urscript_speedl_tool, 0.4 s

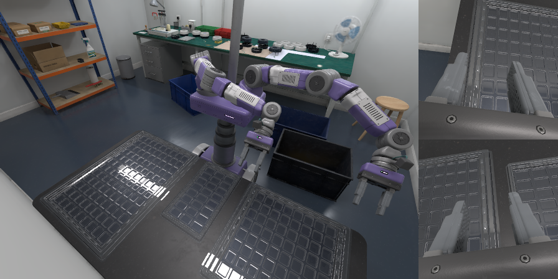R 149 534 484, -42 56 -71, -87 -2 50, 50. L 486 531 323, -46 58 -67, -82 1 58, 50. Camera 742, 1 65 76, 100 -1 0

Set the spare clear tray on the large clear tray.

speedl(in_tool([0.002, -0.036, 0.001, -0.06, -0.01, 0.08]), a=5) # right
rq_move(121) # right
speedl(in_tool([0.005, -0.020, 0.012, 0.06, 0.04, -0.07]), a=5) # left
rq_move(119) # left
